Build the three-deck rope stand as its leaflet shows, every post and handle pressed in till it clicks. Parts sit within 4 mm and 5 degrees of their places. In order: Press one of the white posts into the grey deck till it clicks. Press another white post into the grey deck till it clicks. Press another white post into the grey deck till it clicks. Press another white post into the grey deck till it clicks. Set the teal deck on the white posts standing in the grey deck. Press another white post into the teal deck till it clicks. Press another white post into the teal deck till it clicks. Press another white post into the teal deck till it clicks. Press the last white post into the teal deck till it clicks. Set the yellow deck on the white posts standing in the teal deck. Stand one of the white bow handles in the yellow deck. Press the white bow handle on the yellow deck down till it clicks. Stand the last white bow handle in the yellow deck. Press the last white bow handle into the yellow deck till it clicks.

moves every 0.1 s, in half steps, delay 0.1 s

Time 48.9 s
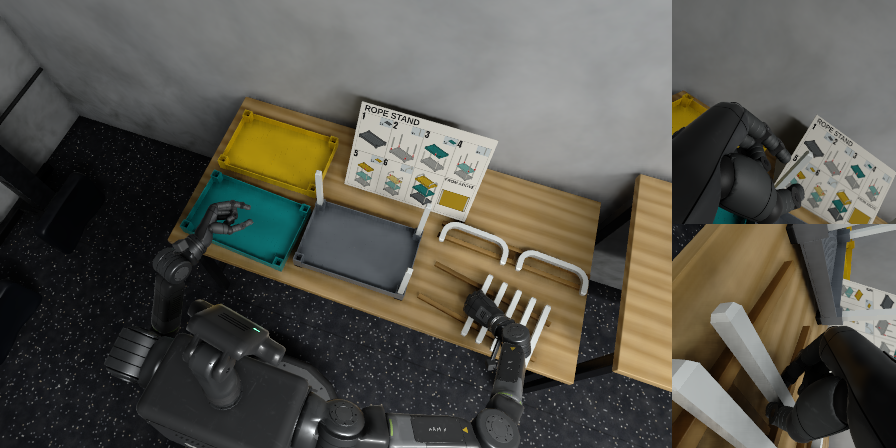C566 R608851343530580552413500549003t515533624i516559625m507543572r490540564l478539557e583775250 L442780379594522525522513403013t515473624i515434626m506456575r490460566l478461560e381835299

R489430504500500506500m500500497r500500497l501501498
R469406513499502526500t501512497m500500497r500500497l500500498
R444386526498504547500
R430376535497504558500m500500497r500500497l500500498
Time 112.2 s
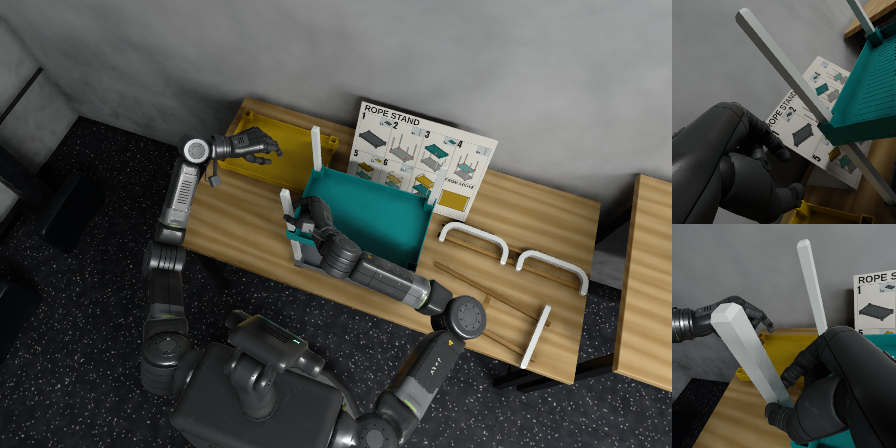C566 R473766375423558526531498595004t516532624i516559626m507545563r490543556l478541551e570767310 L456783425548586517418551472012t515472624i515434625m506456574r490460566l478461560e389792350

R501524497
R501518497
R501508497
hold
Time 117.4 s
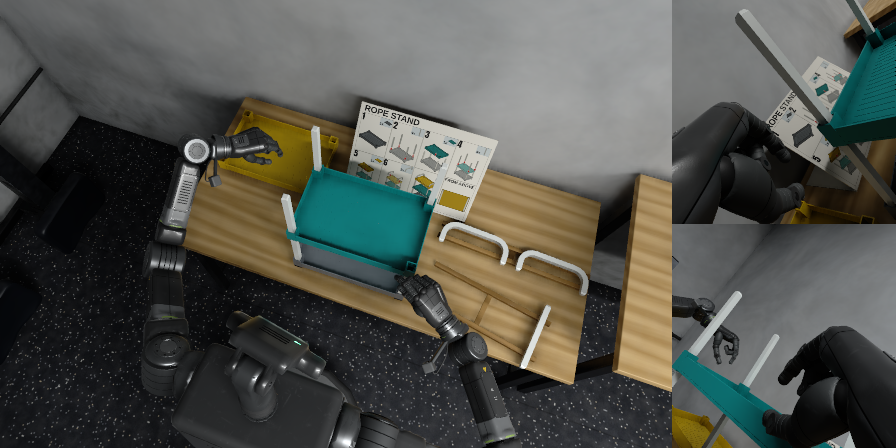C566 R545789336442541570470409529015t515525624i515569625m506543574r490540566l479539560e594783222 L456783425548586517418551472012t515472624i515434625m506456574r490460566l478461560e389792351

R618548460516510473500
R619558460516510473500
R616564461516510473500
R617566465515510469500
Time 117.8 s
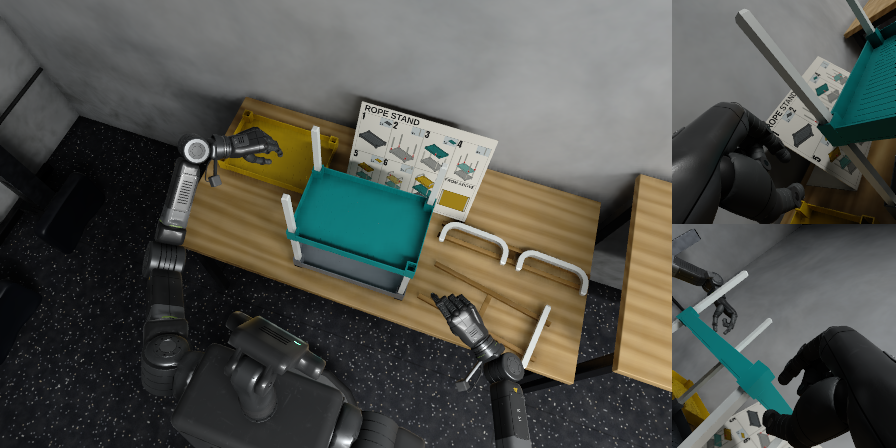C566 R569799328455544578454414522015t515525624i515569625m506543574r490540566l479539560e592779214 L456783425548586517418551472012t515472624i515434625m506456574r490460566l478461560e389792350

R616568469511512466500
R618564475506516462500
R619560481500518458500
R619552490494520453500
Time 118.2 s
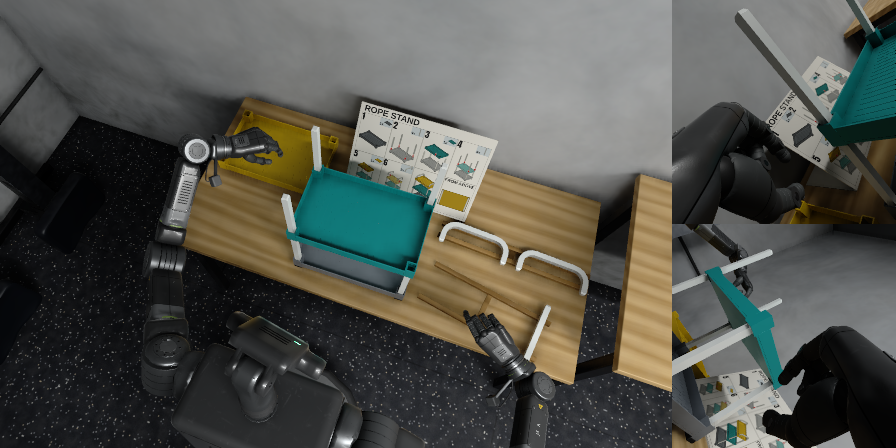C566 R593813322473546584436426520015t515525624i515569625m506543574r490540566l479539560e591783214 L456783425547586517418551472012t515472624i515434625m506456574r490460566l478461560e389792350

R621550493488522449500
R622550497484522444500
R625552500481522441500
R624556503479520440500
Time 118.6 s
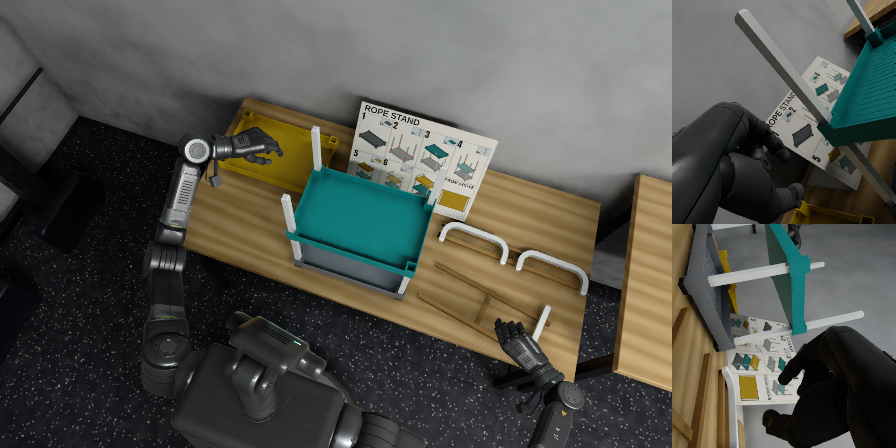C566 R619825320503556583418454534015t515525624i515569625m506543574r490540566l479539560e594781219 L456783425547586517418550472012t515472624i515434625m506456574r490460566l478461560e389792350

R615556502478518444500
R585552502483512457500
R554546502488508472500
R528534501492504484500
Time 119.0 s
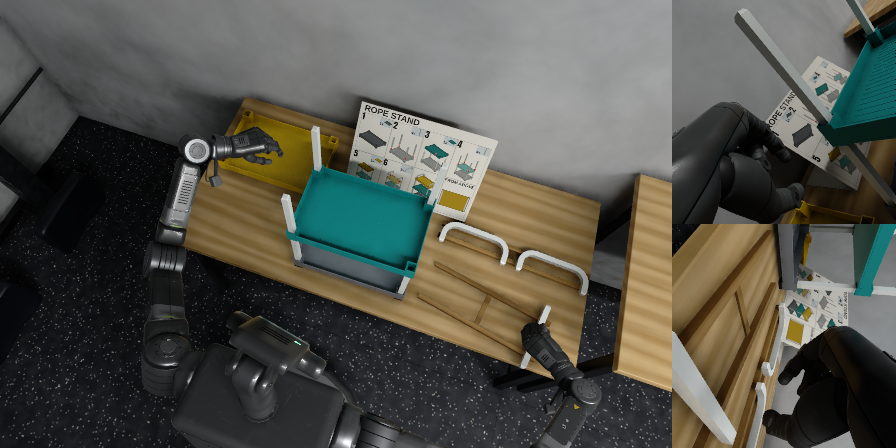C566 R644837320534560572413492548015t515525624i515569625m506543574r490540566l479539560e596783228 L456783425547586517418550472012t515472624i515434625m506456574r490460566l478461560e389792350

R513518500497502491500
R503506501
hold
hold
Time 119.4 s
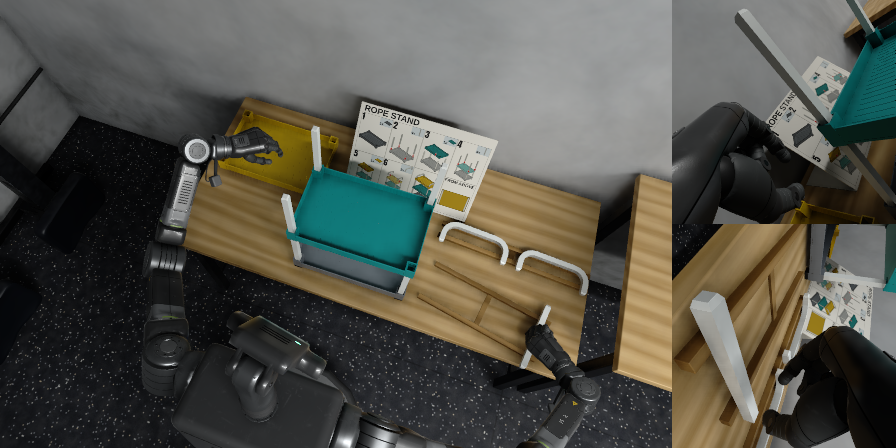C566 R648842320540560570413501549015t515525624i515569625m506543574r490540566l479539560e595786231 L456783425547586517418550472012t515472624i515434625m506456574r490460566l478461560e389792350

R497496499
hold
hold
R497496499
R496494499
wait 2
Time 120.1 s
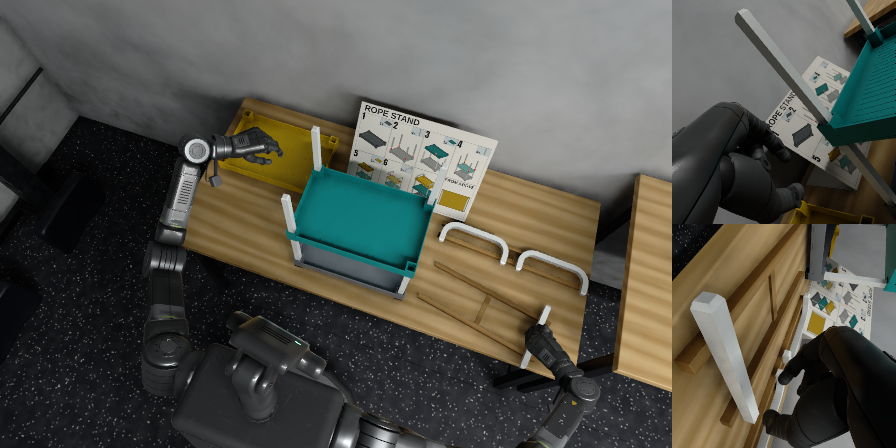C566 R648842320540560570413500549015t515525624i515569625m506543574r490540566l479539560e595786231 L456783425547586517418550472012t515472624i515434625m506456574r490460566l478461560e389792350

hold
R497510499
R496526499
R496542499
R497546499t500503500i500498500
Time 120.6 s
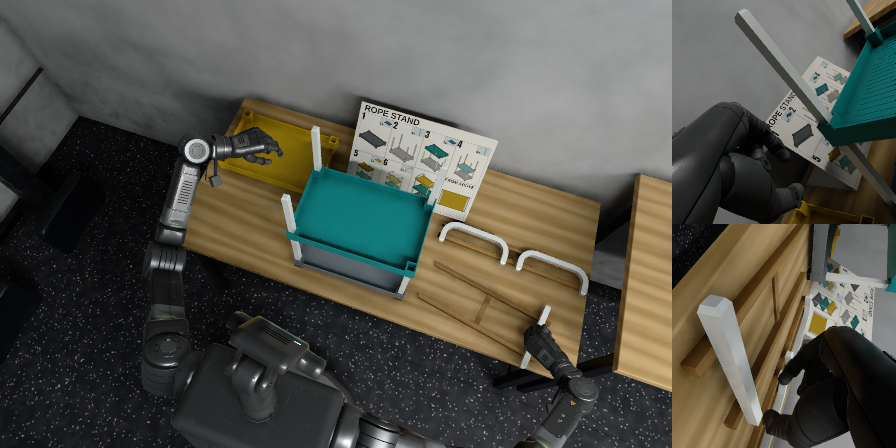C566 R648845320540560570413500549015t515525624i515569625m506543574r490540566l479539560e595788232 L456783425547586517418550472012t515472624i515434625m506456574r490460566l478461560e389792350

R497540499t500505500i500496500
R497524499t500505500
Rt500505500i500496500
Rt500504500i500496500
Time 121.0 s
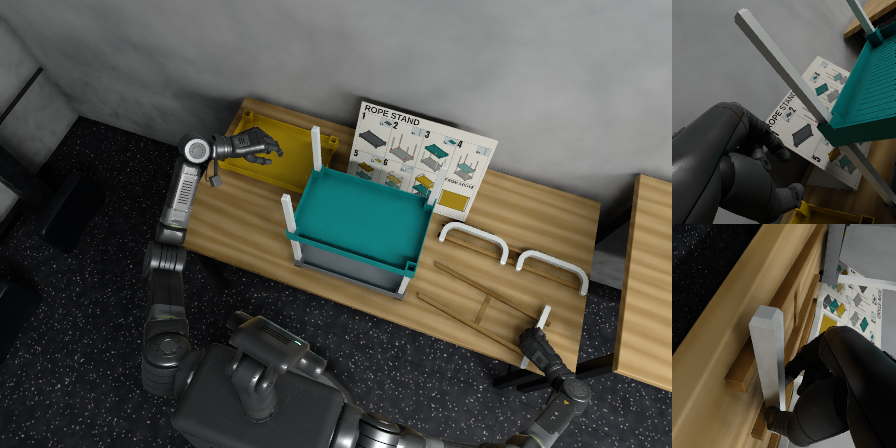C566 R648853320540560570413500549010t515529625i515566625m506543574r490540566l479539560e593793236 L456783425547586517418550472012t515472624i515434625m506456574r490460566l478461560e389792350

Rt500505500i500496500
Rt499505500i500496500
Rt499500500
R497494499t500504499i500496499
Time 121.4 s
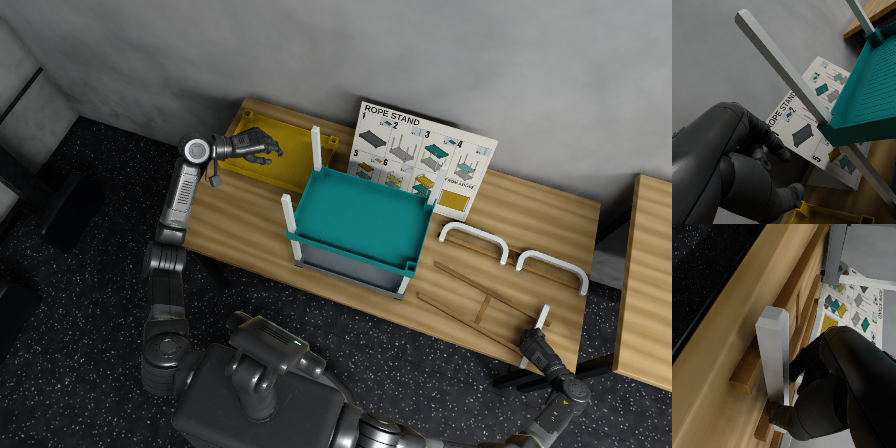C566 R648853320540560570413500549004t515534625i515563626m506543574r490540566l479539560e593793236 L456783425547586517418550472012t515472624i515434625m506456574r490460566l478461560e389792350

R497482499t501508497i501492497m500500498r500500498l500500498
R498466501t502512496i502490497m500500497r500500497
R496446501501502502500i502490497m500500497r500500497l501500497
R489436504504504505500t501511497i501489497m500500497r500500497
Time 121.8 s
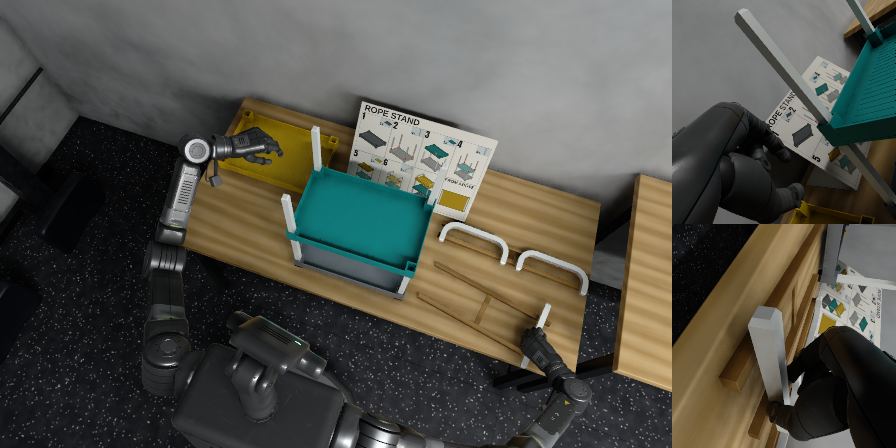C566 R648851320540560570413500550002t515535624i516561625m506543572r490540564l479539558e594791234 L456783425547586517418550472012t515472624i515434625m506456574r490460566l478461560e389792350

R466434523517516513500m500500497r500500497l501501497
R439442543529528522500m500500497r500500497
R418448557537534532500
R411448559539534537500t501512496m500500497r500501497l500500498
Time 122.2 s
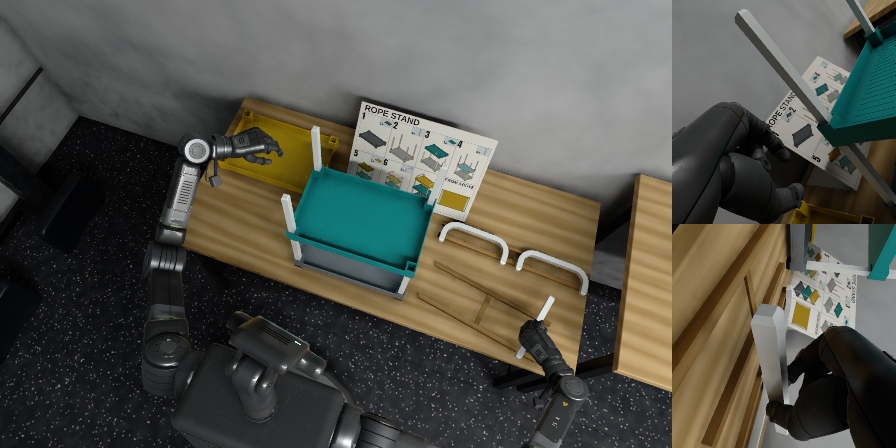C566 R641839325542556571419487558002t515535624i515561625m506543569r490540561l479540555e594786225 L456783425547586517418550472012t515472624i515434625m506456574r490460566l478461560e389792350

R406442557534530543500
R403430556527524546500m500500497r500501498l500500498
R402420552515518548500
R402414546507514549500i502489496m500501498r500501498l500501499
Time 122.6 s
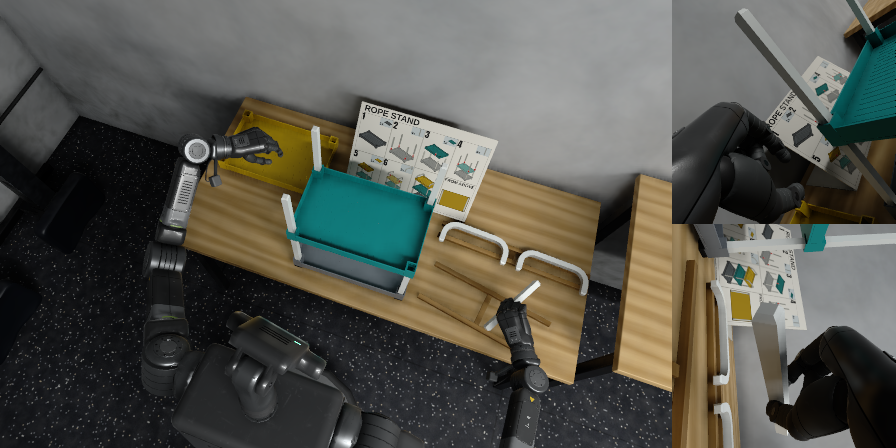C566 R623827337542552574443452567002t515535624i515561625m506544566r490541558l479540553e588793217 L456783425547586517418550472012t515472624i515434625m506456574r490460566l478461560e389792350

R402410546501512551500
R402410547500514553500
R409412547500518555500m500501499r499502499l500501499
R416416545500520555500
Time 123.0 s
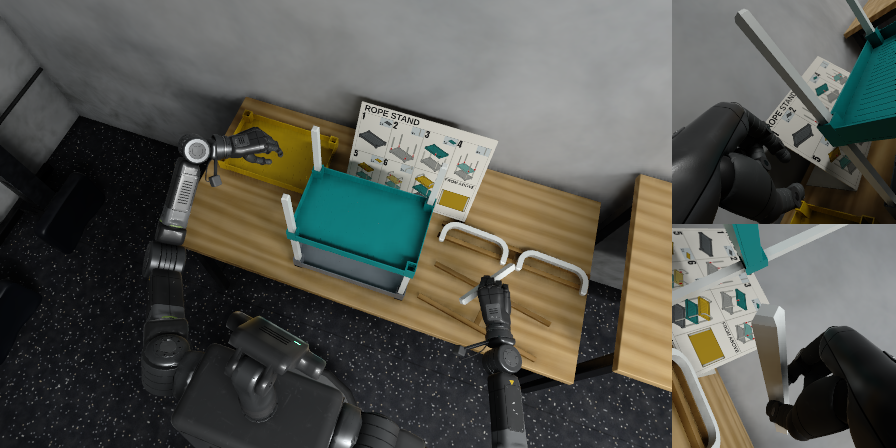C566 R602810347529564571471435570003t515535624i516561625m506545564r490542556l478541552e593784219 L456783425547586517418550472012t515472624i515434625m506456574r490460566l478461560e389792350

R422418543498520554500
R426420537495518551500
R432424524491512548500
R435426515488506545500
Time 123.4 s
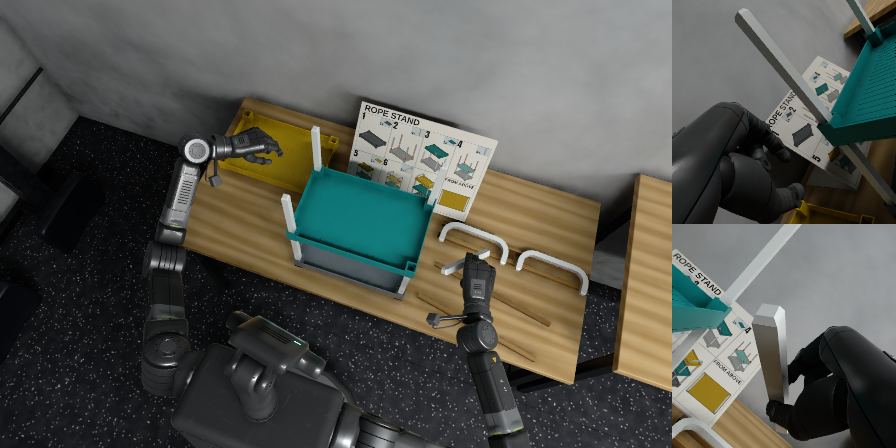C566 R585794356512573567507432573003t515535624i516561625m506545563r489543556l478542551e596782230 L456783425547586517418550472012t515472624i515434625m506456574r490460566l478461560e389792350

R442430504483500542500
R446434496481496541500
R448434491477494538500
R447432487474490539500
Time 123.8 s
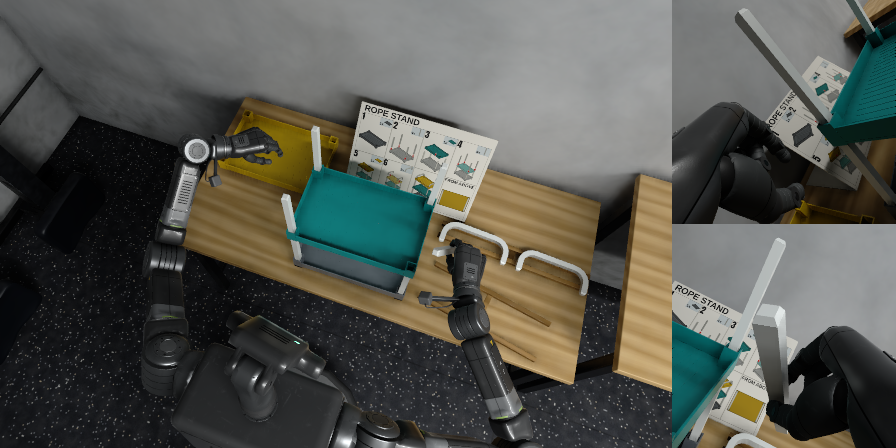C566 R572780358489580559528446579003t515535624i516561625m506545563r489543556l478542551e599779240 L456783425547586517418550472012t515472624i515434625m506456574r490460566l478461560e389792350

R443428482468488541500
R440430479464488542500
R441438478463488541500
R448452478466488535500
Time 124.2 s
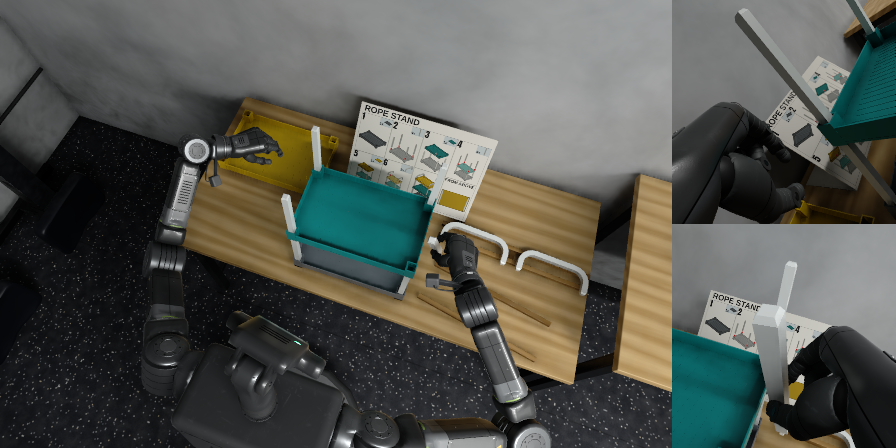C566 R560767354462584539534473590003t515535624i516561625m506545563r489543556l478542551e600776253 L456783425547586517418550472012t515472624i515434625m506456574r490460566l478461560e389792350

R462476484475492524500
R477494489484496514500
R487504494490498508500
R495504498
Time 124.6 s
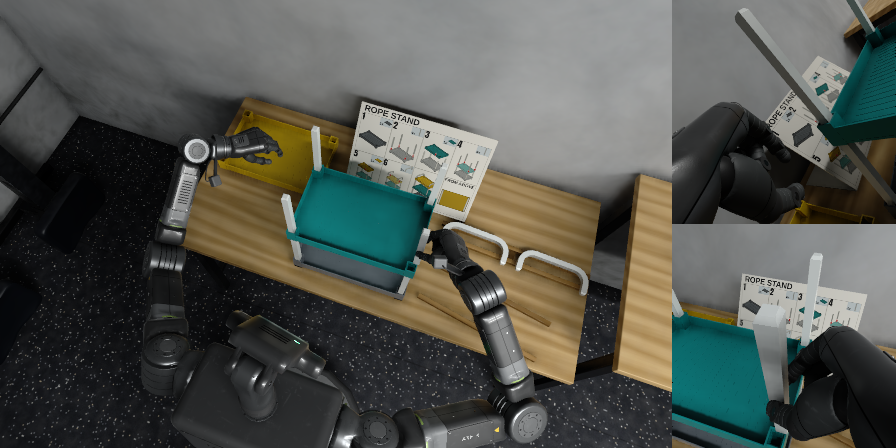C566 R551761350445581521531497595003t515535624i516561625m506545563r489543556l478542551e599774263 L456783425547586517418551472012t515472624i515434625m506456574r490460566l478461560e389792350

R497502499
R499500498501500502500
hold
hold
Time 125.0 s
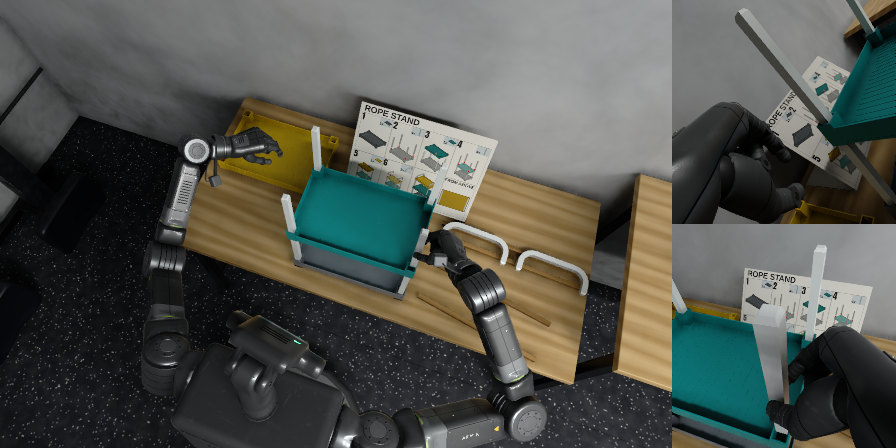C566 R550762350443580519531500595003t515535624i516561625m506545563r489543556l478542551e598774263 L456783425547586517418551472012t515472624i515434625m506456574r490460566l478461560e389792350

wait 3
R501500497
hold
R499498498t502511497
hold
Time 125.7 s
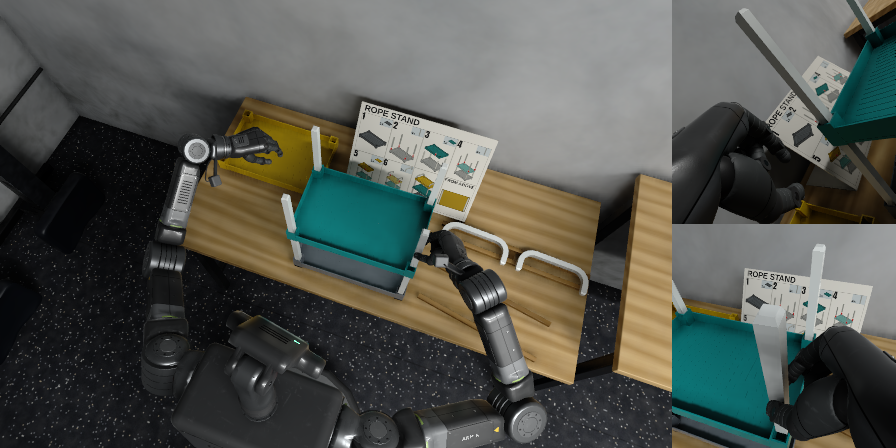C566 R550762350443580519531500595003t515535624i516561625m506545563r489543556l478542551e598774263 L456783425547586517418551472012t515472624i515434625m506456574r490460566l478461560e389792350

hold
R499502496
R498506494500502500500
R498512494501504502500
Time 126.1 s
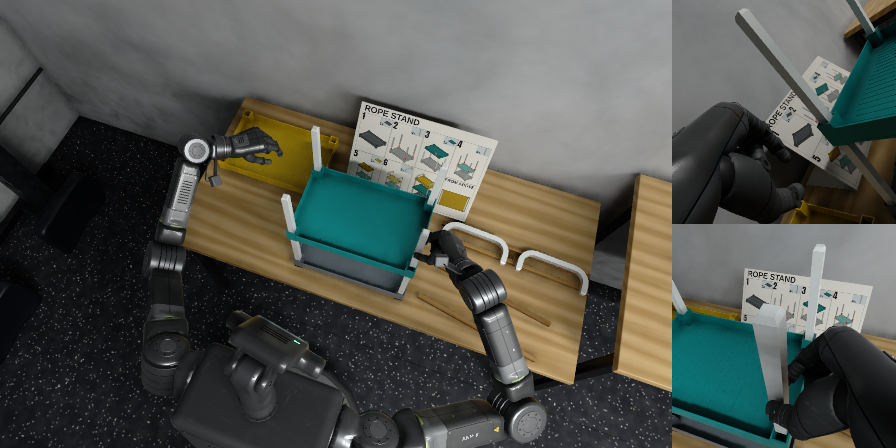C566 R550762350443580519531500595003t516535624i516561625m506545563r489543556l478542551e598775263 L456783425547586517418551472012t515472624i515434625m506456574r490460566l478461560e389792350

R496516495
R497524497501502502500
R499528496
R499526498
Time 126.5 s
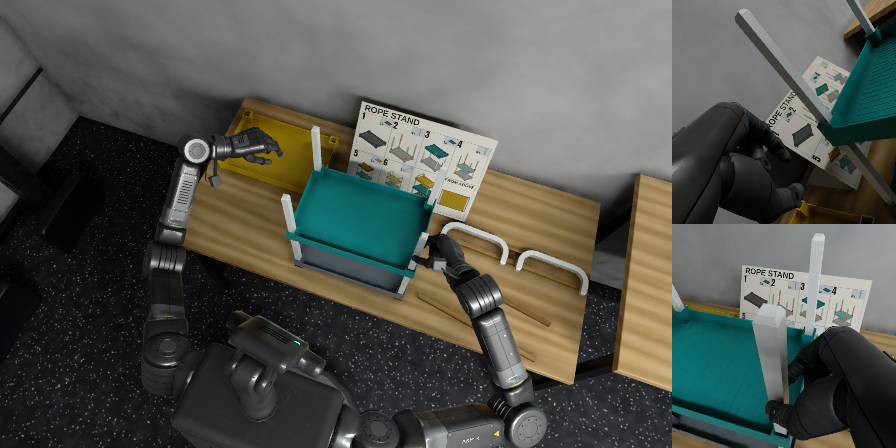C566 R550766349443579520533500594003t516535624i516561625m506545563r489543556l478542551e599776260 L456783425547586517418551472012t515472624i515434625m506456574r490460566l478461560e389792350

R499518498
R499510498
hold
hold
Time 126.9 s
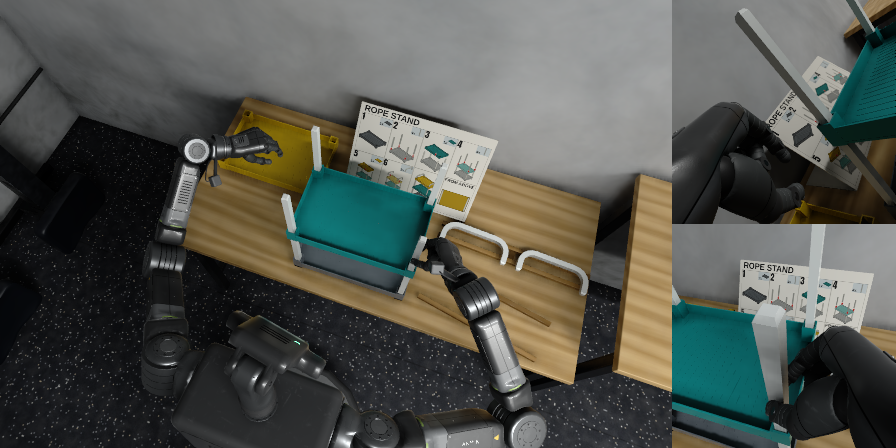C566 R550771349442579520533500594003t516535625i516561625m506545563r489543556l478542551e599778257 L456783425547586517418551472012t515472624i515434625m506456574r490460566l478461560e389792350

hold
R497510499498500501500t501515494i502486495r500500501l501500501
R497522497496500499500t503527488i505474489m500499501r500499502l501499501
R496530495494500500500t504538479i507464480r500499501
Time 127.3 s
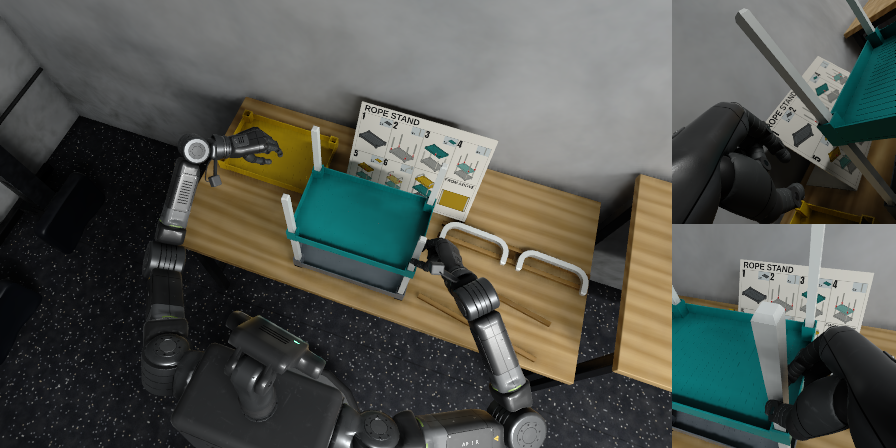C566 R550771349442579520533500594002t517535624i516561625m506545563r490543556l478542551e599778257 L456783425547586517418551472012t515472624i515434625m506456574r490460566l478461560e389792350

R498538494491498499500i508463479
R499538496t503538479r500501499l500501499
Rt502537480m500501499
R496522499496500499500
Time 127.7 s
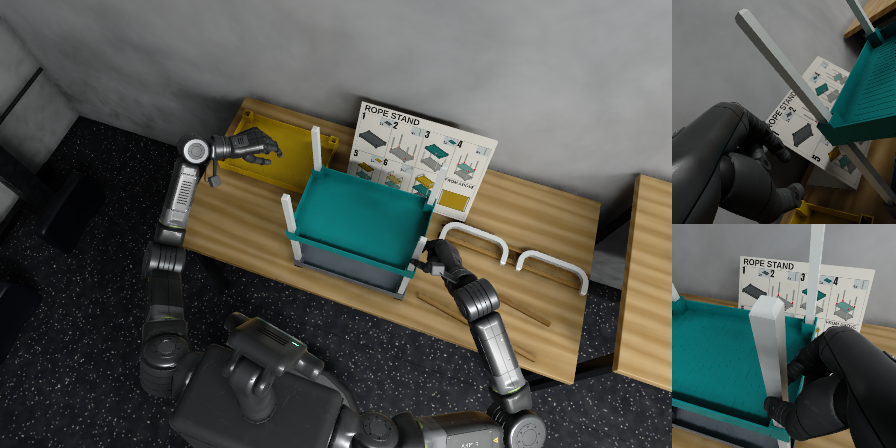C566 R550772349442579519533501594000t520537623i516561625m507544564r490543556l478542551e599778256 L456783425548586517418551472012t515472624i515434625m506456574r490460566l478461560e390792350

R496512501499500498500
R498510501
hold
R497512499
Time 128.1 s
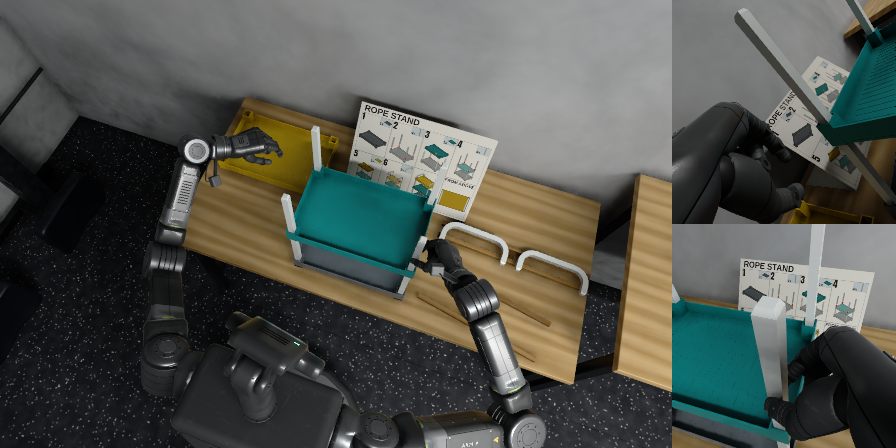C566 R550772349442579520533499595001t519537623i516561625m507545563r490543556l478542551e599778256 L456783425547586517418551472012t515472624i515434625m506456574r490460566l478461560e390792350

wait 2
R497508499498500501500t500520492i503479492 L496500499
R497502499500500500500t501500500i500499500 L489502498
Rt500499500i500501500 L476508498
Rt500499500i500502500 L465510497
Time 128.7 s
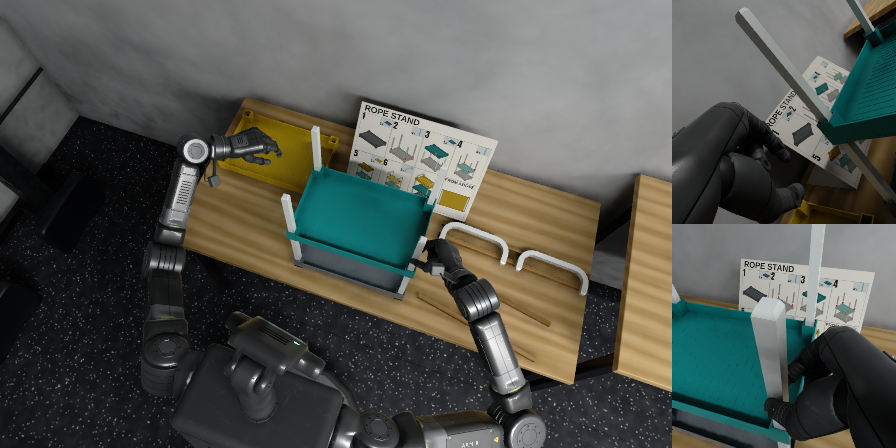C566 R550772349442579520533499595002t519536624i515561625m507545563r490543556l478542551e599778256 L455784425547586517418551472012t515472624i515434625m506456574r490460566l478461560e389792350

R499502498t500499500i500502500 L454516497501498497500
R501498497t500501500i501500500 L448520497
R514498493t499494500i500504500m500500502r500499502l500499501 L439524496
R530496489t497493500m500498504r500498503l501498503 L433526496499500498500
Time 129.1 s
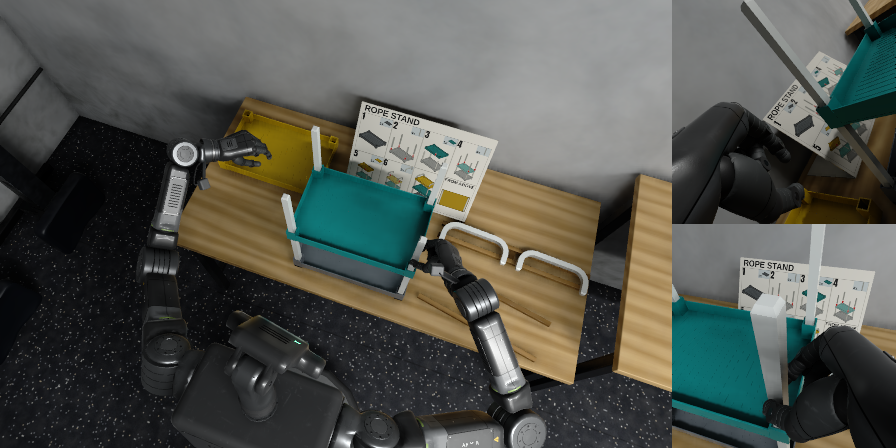C566 R550772349442579520533500595006t519534624i516564625m507545563r490543556l478542551e599778256 L447787425548586518419552472012t515472624i515434625m506456574r490460566l478461560e384794347

R547494483t497494500i499502500m500500506r500497504l501498506 L427528498499498496500
R554490485m500500506r500499506l500500504 L427528498
R544482505504500494500t499500500m500500503l500500502 L427528498
R529472534509500488500t499500500m500500502r500500504l500500502 L429528498502500499500
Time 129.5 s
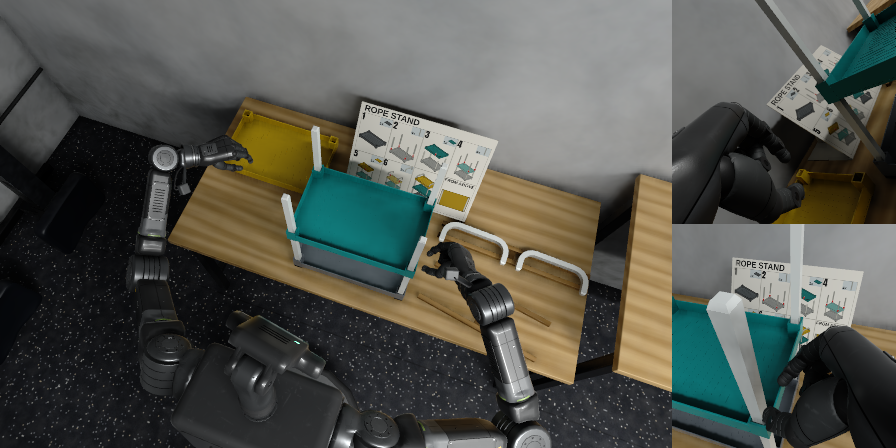C566 R559772347442579520533500594013t516527624i515567625m507545569r490540561l478540556e600776250 L432793425550585519420553471012t515472624i515434625m506456574r490460566l478461560e378796343

R512456570515500482500m500500502 L425530497501498497500
R498444596518498474500r500500502 L425530499
R477436602522496467500m500500502l501500501 L425530499
R456434592521496463500m499500502r500500501 L429530498
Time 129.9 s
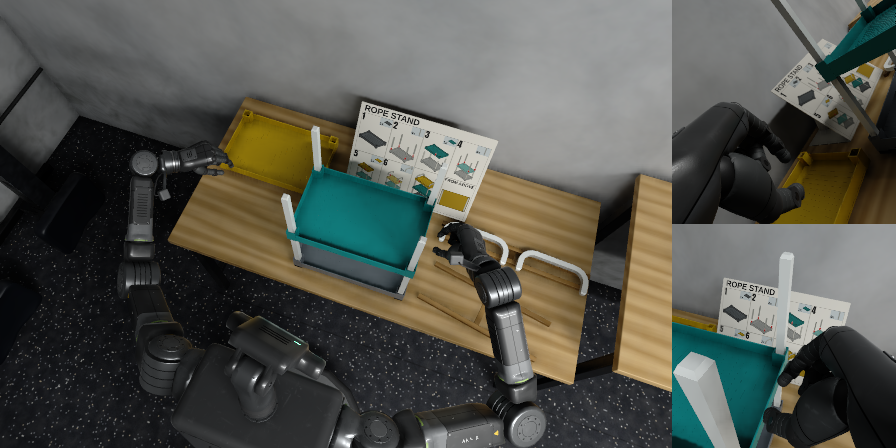C566 R563764360452583527531487594013t515527624i515567625m507544571r490540565l478540558e598776264 L417799425551584520421554470012t515472624i515434625m506456574r490460566l478461560e373797339

R431432575519494459500 L428528494500498500500
R411432561519492457500m500500502l500499501 L428528496
R402448546519488457500e461458582 L435526496502498499500
R400470535520486461500e463472564 L442524497
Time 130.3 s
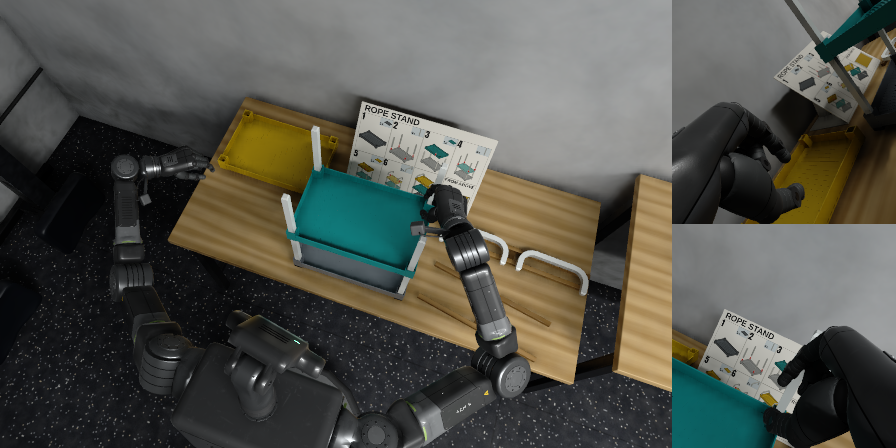C566 R551751377475589537520468593013t515527624i515567625m506544573r490540566l479540559e590769287 L402806425551584520422555470012t515472624i515434625m506456574r490460566l478461560e369795337

R408502526525484468500e470502540 L450522497
R415526524529482473500 L459514498
R433544515527482480500 L469512496
R448548510525486487500 L475510496500498500500
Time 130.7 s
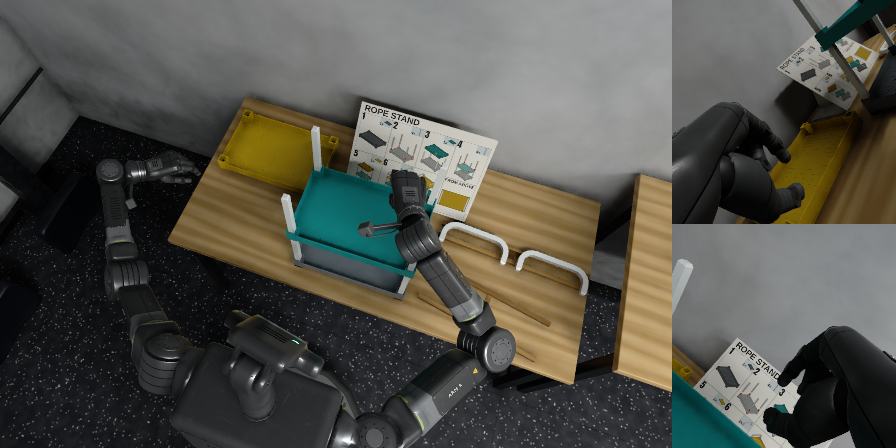C566 R532750384492586550500450587013t515527624i515567625m506544574r490540566l478539559e584767296 L391811425551583521422555470012t515472624i515434625m506456574r490460566l478461560e368793338

R466540506519490493500 L482506496
R478528504513494495500 L489502498
R489512500 L495498498
hold
